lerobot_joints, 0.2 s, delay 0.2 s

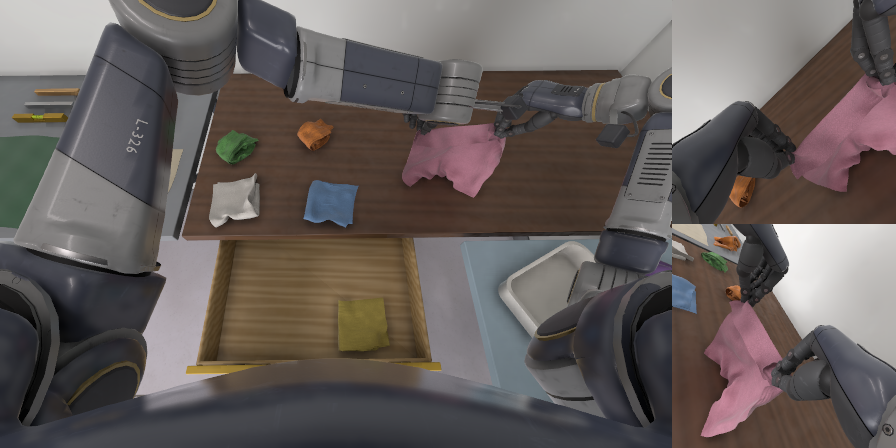R joints 60 52 -37 78 80 -90 -53, 532 -350 987, 19 22 -96, 65 71 29, 0, tips 17 42 125, 22 49 125, 8 52 127, -13 47 121, -28 49 109. L joints -18 105 -118 67 66 -60 88, 542 -191 988, 16 -4 -99, -97 19 -16, 0, tips 14 -40 124, 21 -51 126, 4 -46 125, -12 -47 122, -27 -49 109. Torso joints 572. Base. Head 0 63. Camera 97 -2 1412, 45 0 -89, 0 -100 0
{"right_j1.pos": 60.4, "right_j2.pos": 51.9, "right_j3.pos": -36.8, "right_j4.pos": 77.5, "right_j5.pos": 80.3, "right_j6.pos": -89.9, "right_j7.pos": -53.2, "right_grip.pos": 0, "right_thumb_x.pos": 16.9, "right_thumb_y.pos": 41.6, "right_thumb_z.pos": 124.8, "right_index_x.pos": 21.7, "right_index_y.pos": 48.8, "right_index_z.pos": 125.2, "right_middle_x.pos": 8.3, "right_middle_y.pos": 52.0, "right_middle_z.pos": 126.8, "right_ring_x.pos": -12.6, "right_ring_y.pos": 47.1, "right_ring_z.pos": 121.3, "right_little_x.pos": -27.9, "right_little_y.pos": 48.9, "right_little_z.pos": 109.3, "left_j1.pos": -18.5, "left_j2.pos": 105.0, "left_j3.pos": -117.8, "left_j4.pos": 67.4, "left_j5.pos": 66.0, "left_j6.pos": -60.1, "left_j7.pos": 88.4, "left_grip.pos": 0, "left_thumb_x.pos": 14.0, "left_thumb_y.pos": -40.3, "left_thumb_z.pos": 124.5, "left_index_x.pos": 21.4, "left_index_y.pos": -50.7, "left_index_z.pos": 125.8, "left_middle_x.pos": 4.0, "left_middle_y.pos": -45.8, "left_middle_z.pos": 124.9, "left_ring_x.pos": -12.3, "left_ring_y.pos": -46.9, "left_ring_z.pos": 121.7, "left_little_x.pos": -27.1, "left_little_y.pos": -49.3, "left_little_z.pos": 108.9, "t1.pos": 571.8, "forward.pos": 0.0, "left.pos": 0.0, "turn_left.pos": 0.0, "pan.pos": 0.1, "tilt.pos": 63.1}

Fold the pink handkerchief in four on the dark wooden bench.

{"right_j1.pos": 56.4, "right_j2.pos": 56.5, "right_j3.pos": -35.6, "right_j4.pos": 76.9, "right_j5.pos": 80.0, "right_j6.pos": -88.5, "right_j7.pos": -47.6, "right_grip.pos": 0, "right_thumb_x.pos": 20.9, "right_thumb_y.pos": 82.0, "right_thumb_z.pos": 101.2, "right_index_x.pos": 18.3, "right_index_y.pos": 27.3, "right_index_z.pos": 114.0, "right_middle_x.pos": 4.8, "right_middle_y.pos": 37.7, "right_middle_z.pos": 119.1, "right_ring_x.pos": -12.5, "right_ring_y.pos": 47.4, "right_ring_z.pos": 122.1, "right_little_x.pos": -27.7, "right_little_y.pos": 49.6, "right_little_z.pos": 109.3, "left_j1.pos": -14.0, "left_j2.pos": 109.0, "left_j3.pos": -116.6, "left_j4.pos": 70.5, "left_j5.pos": 66.3, "left_j6.pos": -57.8, "left_j7.pos": 85.3, "left_grip.pos": 0, "left_thumb_x.pos": 20.5, "left_thumb_y.pos": -80.5, "left_thumb_z.pos": 101.0, "left_index_x.pos": 18.4, "left_index_y.pos": -26.8, "left_index_z.pos": 113.7, "left_middle_x.pos": 5.1, "left_middle_y.pos": -36.0, "left_middle_z.pos": 119.2, "left_ring_x.pos": -12.3, "left_ring_y.pos": -47.6, "left_ring_z.pos": 121.6, "left_little_x.pos": -27.1, "left_little_y.pos": -50.1, "left_little_z.pos": 108.9, "t1.pos": 572.1, "forward.pos": 0.0, "left.pos": 0.0, "turn_left.pos": 0.0, "pan.pos": 0.0, "tilt.pos": 63.1}
